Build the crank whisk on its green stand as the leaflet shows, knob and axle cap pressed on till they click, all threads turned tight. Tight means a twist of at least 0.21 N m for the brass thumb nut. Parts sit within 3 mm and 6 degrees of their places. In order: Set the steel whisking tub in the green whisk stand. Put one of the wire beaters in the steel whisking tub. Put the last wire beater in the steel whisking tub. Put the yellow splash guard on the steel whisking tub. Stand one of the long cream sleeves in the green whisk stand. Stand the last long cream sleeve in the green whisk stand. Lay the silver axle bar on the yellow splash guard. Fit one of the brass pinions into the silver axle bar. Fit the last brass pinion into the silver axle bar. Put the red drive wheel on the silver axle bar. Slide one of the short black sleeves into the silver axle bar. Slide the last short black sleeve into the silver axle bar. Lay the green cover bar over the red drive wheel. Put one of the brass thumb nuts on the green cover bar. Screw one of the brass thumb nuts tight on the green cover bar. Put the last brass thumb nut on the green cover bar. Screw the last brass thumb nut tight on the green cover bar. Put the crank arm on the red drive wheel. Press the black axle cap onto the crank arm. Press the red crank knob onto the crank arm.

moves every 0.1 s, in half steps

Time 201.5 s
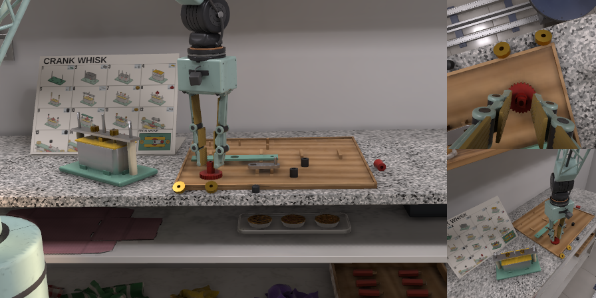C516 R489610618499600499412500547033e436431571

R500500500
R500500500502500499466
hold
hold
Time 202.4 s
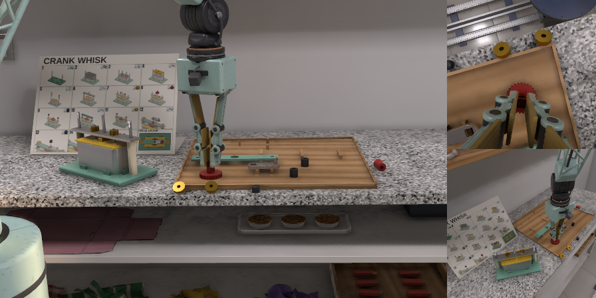C516 R489610618500600500411500546013e436431571

R493482504499496498500
R482462505499490498500
R462448510498478501500
R449448514499466503500
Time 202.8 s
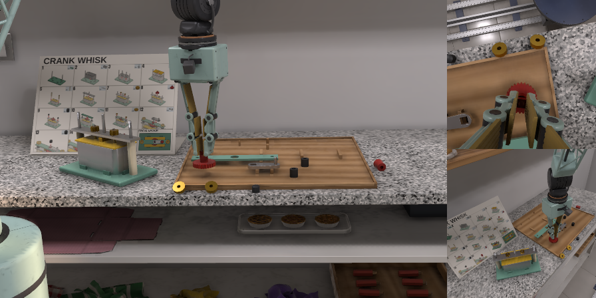C516 R485603619501600500408501539013e429427568

R442446518498462501500
R441446517501462502500
R439448518499462503500
R441448517500462504500
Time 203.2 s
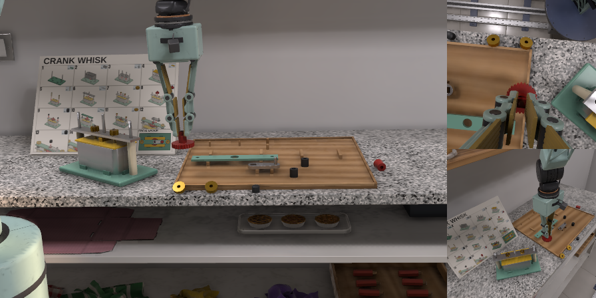C516 R470590624502600500400502507013e416421563

R440448519500464504500
R441448517500464504500
R439448518499462503500
R441446517499462503500
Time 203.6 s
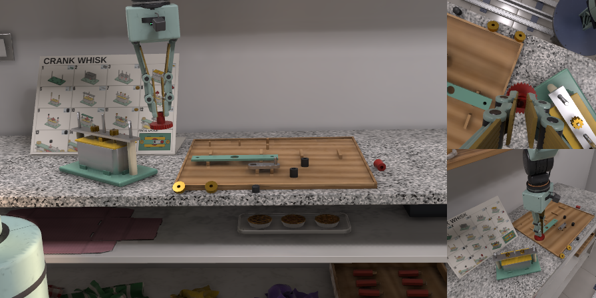C516 R457579627502600500402502479013e405416557

R441448517500462504500
R441450517498462505500
R440458519500462504500
R435468519500464504500
